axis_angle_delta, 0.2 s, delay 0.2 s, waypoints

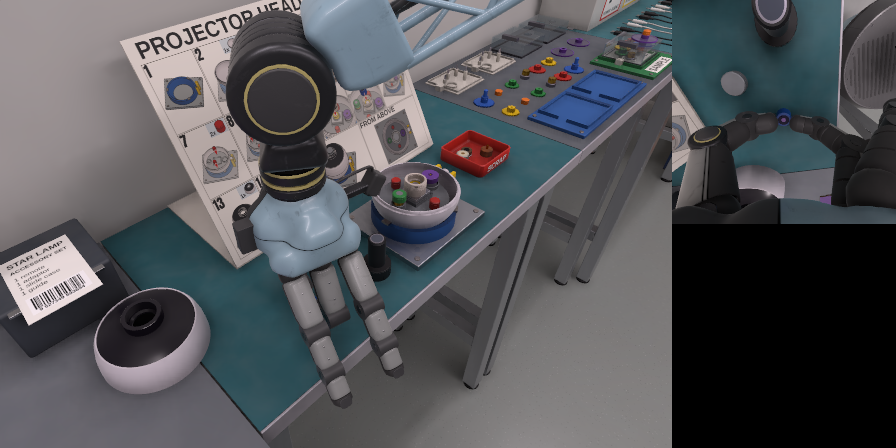R 565 -168 15, 0 -1 -100, -93 37 0, 13, tips 0 -20 159, 30 125 157, 0 17 160, -30 125 157. Camera 313 72 439, 49 -57 -66, -78 -62 -4

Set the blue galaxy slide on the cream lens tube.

position: 0.0 -0.1 0.3; rotation: 0.54 0.04 0.84 0.8; gripper: 0.0; thumb: 0.0 0.3 -0.3; index: 0.0 -1.1 0.9; middle: 0.0 -0.6 -0.3; ring: 0.0 -1.0 0.8
